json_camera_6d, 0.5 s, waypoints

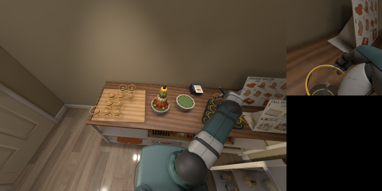R 760 17 959, -10 25 96, 98 -17 14, 75, tips 15 1 124, 21 92 126, 4 90 125. Base. Camera 858, 0 -64 -77
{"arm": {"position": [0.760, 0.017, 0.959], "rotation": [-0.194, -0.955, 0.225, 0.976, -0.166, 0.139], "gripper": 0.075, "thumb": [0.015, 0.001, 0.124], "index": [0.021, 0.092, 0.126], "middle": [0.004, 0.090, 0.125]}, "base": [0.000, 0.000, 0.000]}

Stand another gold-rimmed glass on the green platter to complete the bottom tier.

{"arm": {"position": [0.760, 0.017, 0.960], "rotation": [-0.194, -0.955, 0.225, 0.976, -0.165, 0.141], "gripper": 0.096, "thumb": [0.015, -0.010, 0.124], "index": [0.021, 0.104, 0.125], "middle": [0.004, 0.105, 0.125]}, "base": [0.000, 0.000, 0.000]}
